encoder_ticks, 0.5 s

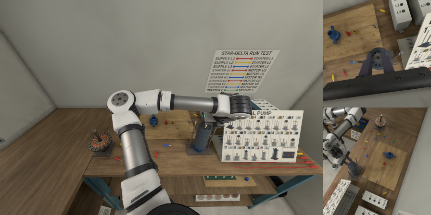R joints -44 107 76 127 104 96 -97, 699 -110 244, 56 15 -81, 24 -97 -1, 23. Torso joints 637. Base. Camera 255 21 624, 78 19 -59, 24 -97 0
1551,3262,2916,3490,3228,3145,945,23,637,0,0,2048

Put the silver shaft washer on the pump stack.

1550,3244,2950,3510,3262,3129,923,19,637,0,0,2048
